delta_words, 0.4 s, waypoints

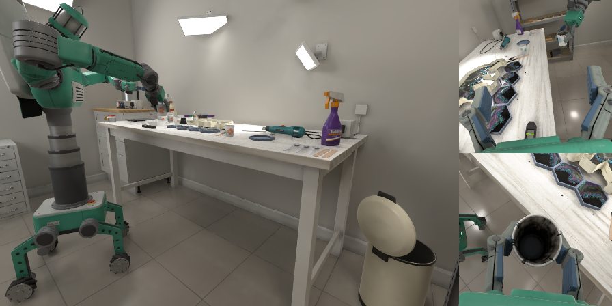R -331 33 1086, 3 64 77, 100 0 -4, 42. L -582 -80 1423, 80 19 -57, -58 -2 -81, 116. Base. Camera 974, 0 23 97, 100 -1 0

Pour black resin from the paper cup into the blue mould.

R right 35 up 8 near 100 tipnear 1 cw 5 close 1 L right 0
